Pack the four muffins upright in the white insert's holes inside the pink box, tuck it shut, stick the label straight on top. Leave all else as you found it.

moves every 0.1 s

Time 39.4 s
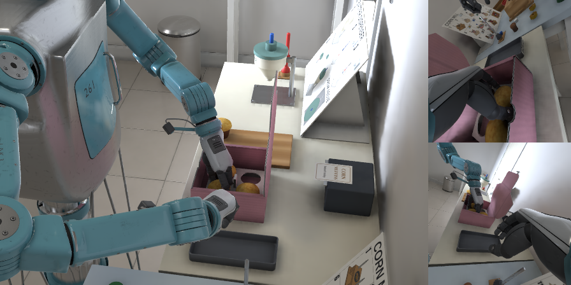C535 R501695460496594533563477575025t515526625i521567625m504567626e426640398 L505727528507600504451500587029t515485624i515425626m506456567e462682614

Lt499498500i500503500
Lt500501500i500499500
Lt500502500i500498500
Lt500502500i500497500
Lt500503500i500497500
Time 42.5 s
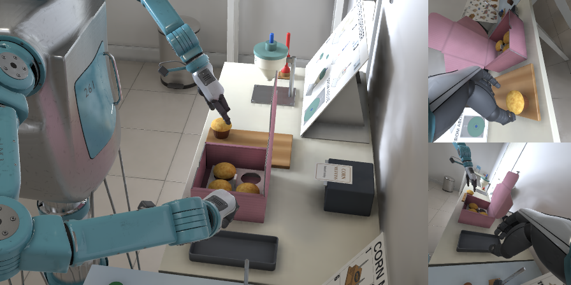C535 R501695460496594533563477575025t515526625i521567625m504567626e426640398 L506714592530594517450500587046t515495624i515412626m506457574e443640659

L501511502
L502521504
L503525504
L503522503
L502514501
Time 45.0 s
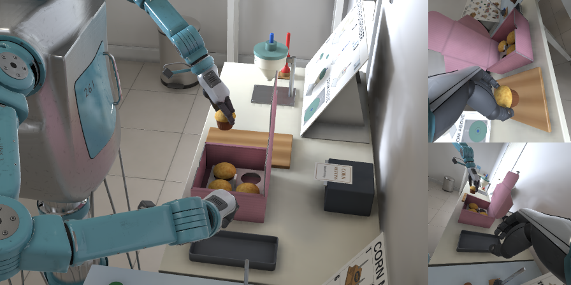C535 R501695460496594533563477575025t515526625i521567625m504567626e426640398 L510711585529594517449500586033t516487625i515422625m506456567e446648656

L517477452500498500500t500493499i501504500m500499499
L518482450
L518488449500498500500
L518493448t499495500i500506500
L518500449500498500500
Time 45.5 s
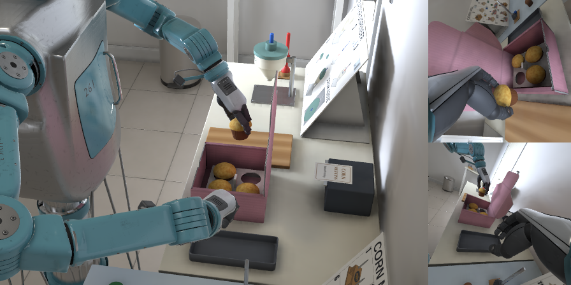C535 R501695460496594533563477575025t515526625i521567625m504567626e426640398 L519703559529594518446500584031t515485624i515422625m506456566e462667635

L517509450500498500500
L513517459500498499500
L508523474
L504520488
L501511496
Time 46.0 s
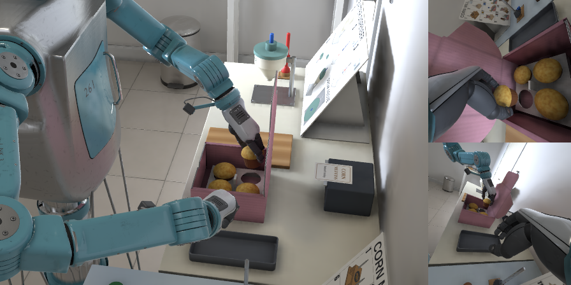C535 R501695460496594533563477575025t515526625i521567625m504567626e426640398 L525711541528594520444500583031t515485625i515423625m506456566e469676617

hold
hold
hold
L499511502
L499523502
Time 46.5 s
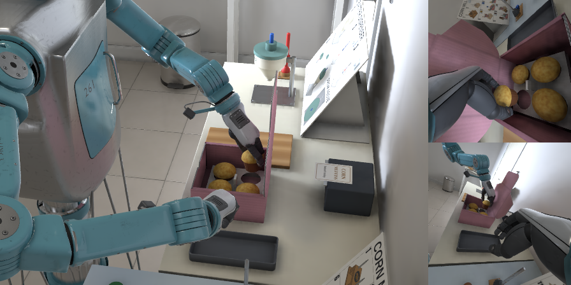C535 R501695460496594533563477575025t515526625i521567625m504567626e426640398 L525715541529594519444500583030t515485625i515424625m506456566e468676617

L499528502t501493499i501506499
L500526500
L499523500
L500518500
L500510500
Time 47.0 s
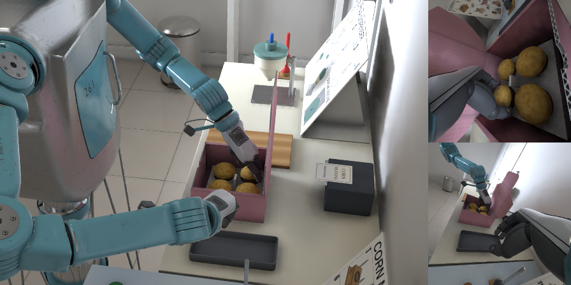C535 R501695460496594533563477575025t515526625i521567625m504567626e426640398 L525727542529594519444500583029t515484624i516424625m506456566e464679616

hold
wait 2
Rt500496500i500505500m500505500 Lt500497500i500502500
Rt500490500i500510500m500510500 Lt500501500i500499500
Rt500485500i500515500m500515500
Rt500482500i500517500m500517500 Lt500502500i500498500
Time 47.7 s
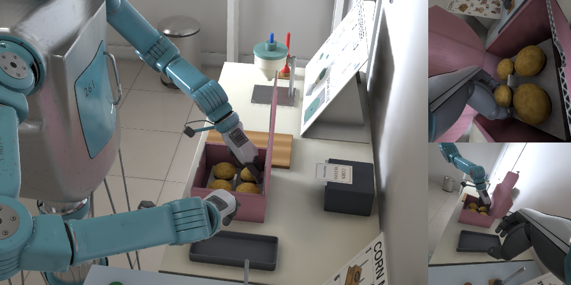C535 R501695460496594533563477575043t515518625i522576625m504576626e426640398 L525727542529594519444500583030t515485624i515423625m506456566e464679616

Rt500482500i500518500m500518500 Lt500502500i500498500
Rt500481500i500518500m500518500 Lt500503500i500497500
Rt500482498i500517499m500518499 Lt500508500i500492500m500501503
Rt500487498i500512499m501514500 Lt500508500i500491500m500501505
Rm501508499 Lm500500506
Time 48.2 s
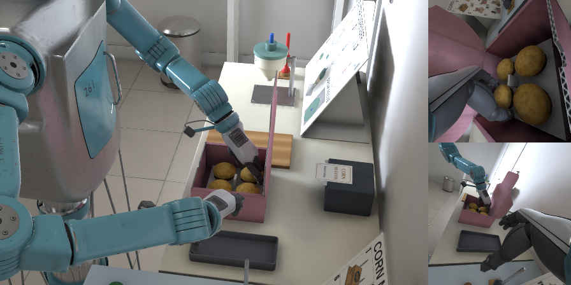C535 R501695460496594533563477575096t515491624i522604625m504603626e426640398 L525727542529594519444500583041t515492624i515415625m506457569e464679616

Ri499502499
Lm500500503
Ri500502499
R502499503500497499500 L500495500
R506496508499492497500 L500485500
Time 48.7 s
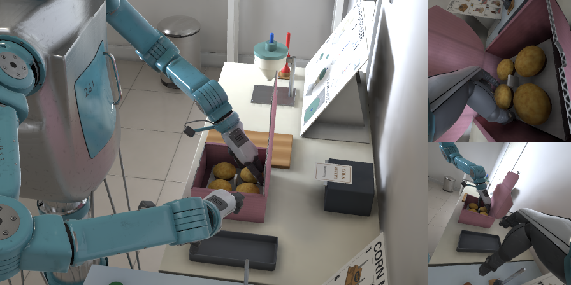C535 R501695461496594533561477576096t515488623i521601626m504606625e427640398 L525726542529594519444500583045t515495624i515412625m506457574e464679616

R510493513499488495500 L500473502
R512492517499485494500 L498463504
R514491520499482493500 L498458508499503501500
R516489521499480492500 L498459513499508502500
R516489522499480492500 L500462517498515503500
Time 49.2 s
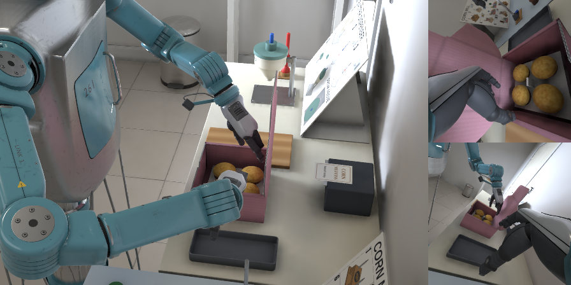C535 R508690469498595530534473590096t515488623i521601626m505606625e439645404 L524708545529594517448501586045t515495624i515412625m506457574e468673622

R516489523499480492500 L501467519497521503500
R516488522499480492500 L503470519497525504500
R516488522499480492500 L505471520497526504500
R516489522499480492500 L507471520496526504500
R515489522499480491500 L509472520496526504500
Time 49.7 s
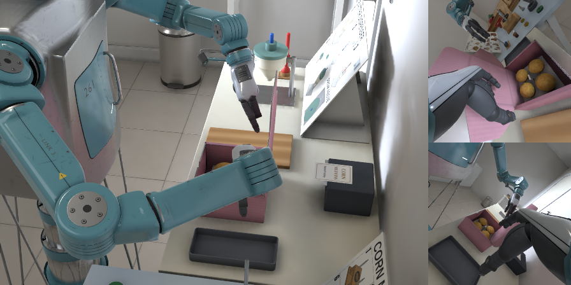C535 R516684481501596528496472596096t515488623i521601626m505606625e456647415 L526692554527596500489503599045t515495624i515412625m506457574e472657636

R515489522499480491500 L510473519496526504500
R516489521498480492500 L511475517496526504500
R516490521498481493500 L513478515496526504500
R515490521499483493500e527486529 L514480513496526504500
R514491521499487494500 L514482510496526504500
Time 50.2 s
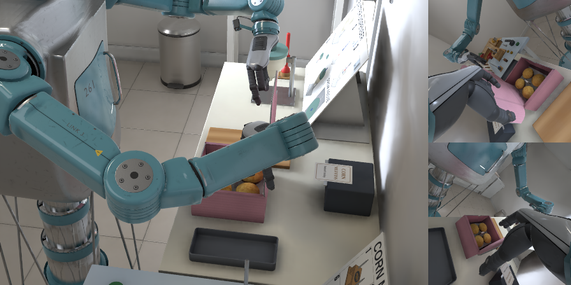C535 R524679492505596527459477588096t515488623i521601626m505606625e471643431 L532679563516597483534511593045t515495624i515412625m506457574e480650633

R514491519500492496500 L515486508497526504500
R511494514500496498500 L515490506497526504500
R506497507 L515493503497526503500
L513499499498522502500
R499500500500500500500 L511506494499515502500
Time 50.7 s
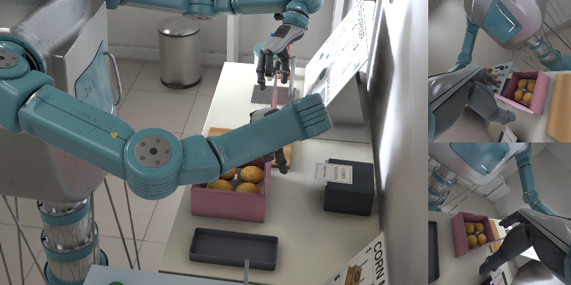C535 R529676498506596527451479585096t515488623i521601626m505606625e477640439 L539674564499596472571520568045t515495624i515412625m506457574e494643614

L507508494500508501500
R500500500 L504505497
hold
hold
hold
Li500499500
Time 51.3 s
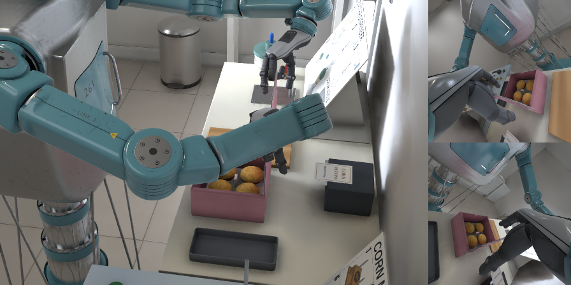C535 R529676498506596527451479585096t515488623i521601626m505606625e477640439 L540676563497596472575521563045t515495624i515412625m506457574e497641608

Lt500502500i500497500m500500504
Lt500507501i502491501m499499521
Lt500513500i504487500m498478542
Lt500515498i505489499m498445545
Li504491498m499446529
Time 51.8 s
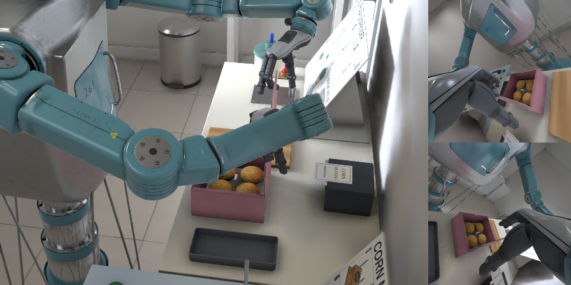C535 R529676498506596527451479585096t515488623i521601626m505606625e477640439 L540676563497596472575521563082t515509624i520399625m504424623e497641608

Lm500460510
Lm500481500
hold
hold
Lm500498500
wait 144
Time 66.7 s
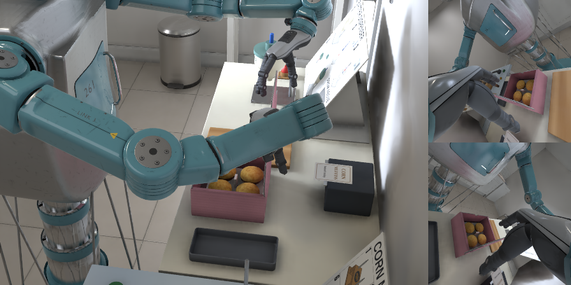C535 R529676498506596527451479585096t515488623i521601626m505606625e477640439 L540676563497596472575521563096t515512623i521394624m504393625e497641608

R500505502t500504501i500498500m500495500 L499504498t500490502i500509502m500505500
R500510503t500509502i500493500m500489501 L498509496t500484502i500515502m500510500
R501512504t500512501i500492499m500487500 L498512494t500483501i500515501m500512500
R501512505t500513500m500488500 L499512494t500488500i500511500m500512500
R501513506t500510500i500493499m500488500 L499513493t500489500i500509500m500512500
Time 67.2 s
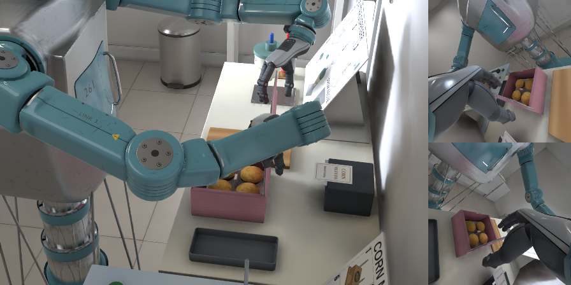C535 R529681500506596527451479585075t515502625i521592625m505592625e477642440 L540681560497596472575521563069t515494624i521412626m504408625e496643607

R501514506t500510500i500489500m500488500 L499514493t500493500i500510500m500512500
R501513506t500503500i500498500m500497500 L499513494t500494500i500503500m500511500
R501512505t501510500i500494500m500498500 L499512495i500504500m500505500
R501511505t500500499i500498500m499498500 L499511495t500501500i500501500m500499500
R501510505500501500500t500503500i500495500m499495500 L499510495500498500500t501492499i500508499m500501499
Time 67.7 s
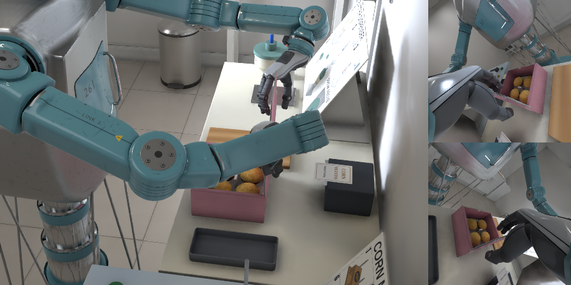C535 R530688503506596527451479585057t515511624i521583625m504583625e477645444 L539688557497596472575521563054t515487624i521420626m504418625e496646605

R501506504500508498500t500501500i500498500m500499500 L500506496499491499500t500499500i500502500m500502500
R500502504501516496500t501518498i500489499m500495499 L499502497497484497500t500493499i500504499m500504499e486513529
R497500502502520496500t500501500i500498500m500498500 L496501499497480497500t500502500i500497500m500502500
R494500500502521497500t500507500i500495500m500496500e479507468 L493501502498480498500t500502500i500498500
R492501499501521497500t499494501i500504501m500500501 L493501503498480498500m500500501
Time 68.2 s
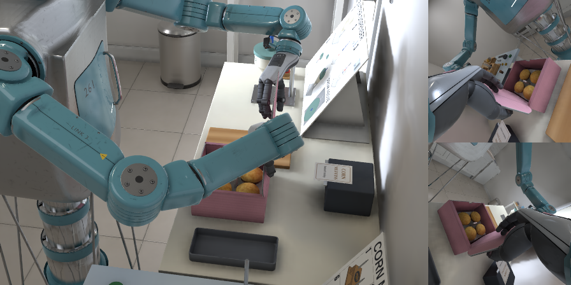C535 R529689504519595525478480595045t515518624i521576625m504580625e470649433 L538689557509595470554520582049t515484624i521421625m504420625e488652618

R491501500501520497500t500496500i500502500 L492500503498480497500
R491501501501520497500t500494500 L491501502498479497500t500502500
R492501502500520498500t501496500 L492501501498479497500
R493501503500521498500m500498499 L493501500499480498500t501501501
R494501504500521497500 L494501499499480498500m499503500
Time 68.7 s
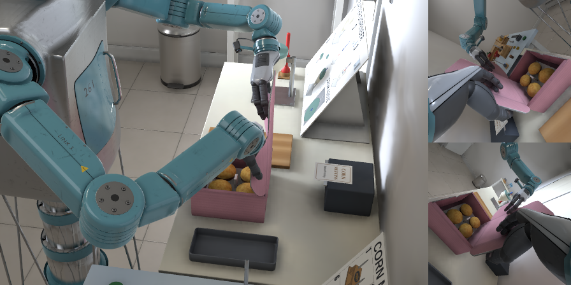C535 R525689505532594515512480597053t514512624i521579625m505580626e461650422 L534689557524594474522520595052t514487624i521421625m505419626e476657632

R495501505500520497500 L494501497499479497500m499503499
R495501507500520497500t502501500i500499500 L494501496499479497500
R496500509500521498500t502507500i500496500m499498500 L493500494500479497500t502498500m498503499
R496500510499521498500t502511499i500494499m500497499 L493500492500480497500t501499500i500501500m499502500
R497500512499521498500t501513499i500493499m500497500 L492500489500480498500t501495499i500504500
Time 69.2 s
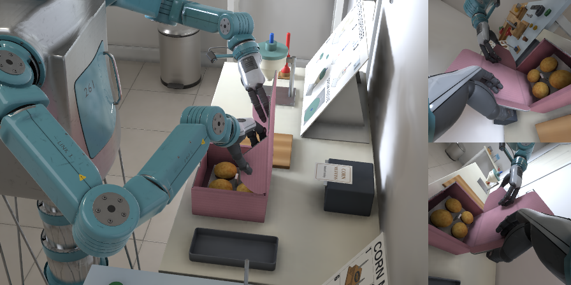C535 R523689508539592502544480587044t515517624i521574625m504577624e458655423 L531689555536592485488520597049t515487625i521421625m504423625e468657639

R497500513500519499500t501507499i500497500m500499500 L492500488499481500500t501491499i500506500m500501500
R499499510500513500500t500495501i500506501m500503501 L495500492499487500500t501493499i500504500m501500500
Rt501492501 L498500497t500502500i500496500m500498500
Rt501493500 Li500495500
Rt501496500 Lt501504500
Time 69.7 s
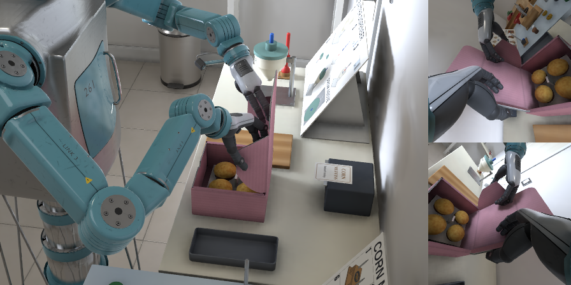C535 R522689511539592496557479580052t514512624i521579626m504579625e459661429 L529689552538592490474521594049t514486624i521422625m504422625e466660638

R500500500500500500500 L500500500m500498500
Rt502500500
Rt502502500m499501500 Lm500498501
Lt502500501
R499500503t501503500 L498500499500501499500t501499500i500505500m500504500
R497501509500498499500 L495501496500503499500i500511500m500511500
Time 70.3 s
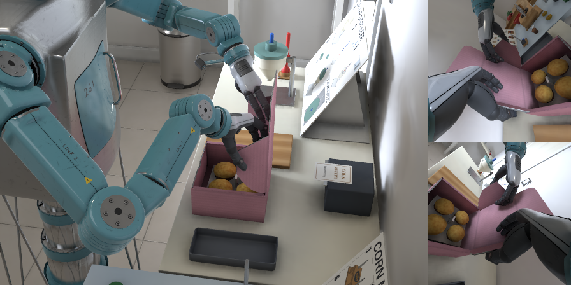C535 R522689511539592496557479580053t515511624i521579626m504579625e459661429 L529689552539592490474521594051t515488624i521422625m504421626e466660638

R495502513500496498500t501504500 L492502494500504499500t500499500i500512500m500513500
R495502511499496498500 L492501494500505499500i500512500m500512500
R496501508499496499500t502505500 L494501495500505500500i500509500m500509500
R498501506500496500500 L496501495500504500500t502485499i500506498m500502498
R498501504500495500500t502505500 L497501496500504500500t504469494i499512494m500504496
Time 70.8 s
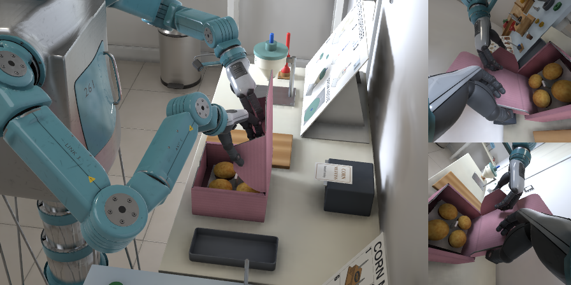C535 R520690516541591499550479584052t515513624i521579626m504580625e460662431 L526690549539591487482521596035t514488624i521438625m504437625e466660638

R498501503500495500500t501505500 L497501497500505500500t505459488i499517491m500506495
R498501502500496501500 L498500499500505500500t504468489i499514494m500506497
R499501501500496501500 L498500500500504500500t503476491i500513496m500510498
R499501500500496500500 L498500500500504500500t502482493i500513496m500509499
R499501499501496500500 L498500501500505500500t502481492i499516494m500508499
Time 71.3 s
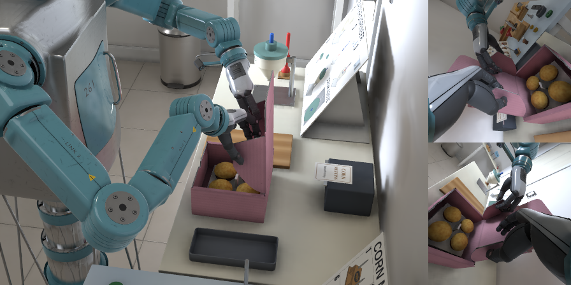C535 R519690517541591502543479588049t515515624i521579626m504580625e461660430 L525690549538591484490521597000t517461620i522449621m504447621e467659639

R499500499500496500500 L499501501500504500500t502477490i498518492m501508499
R499500499500496500500 L500501502500503500500t503475489i497518492m501508499
R499500498500497500500 L500501502500503500500t502478491i498516493m500506499
R499500497 L500502503t502483494i499513495m500504499
R499500498 L500502503t501490497i500509497m500502500
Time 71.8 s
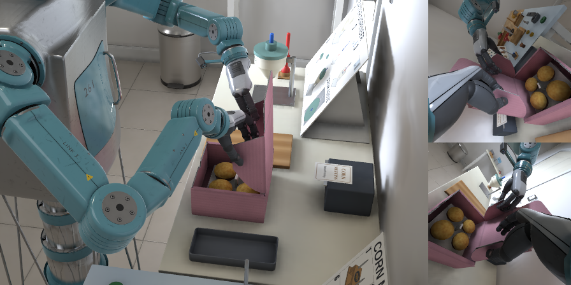C535 R518690516541591504538479590049t516515624i521579626m504580625e460659428 L524690549537591481496522598000t516463622i520451623m504449623e467658640

Rt500502500 Lt501495498i501505498m500500501
Lt501498500i500503499m500499501
Rt500501500 Lt501500500i499501499
L501502500t500501501i500499500m500499500
Lt500502501i500498501
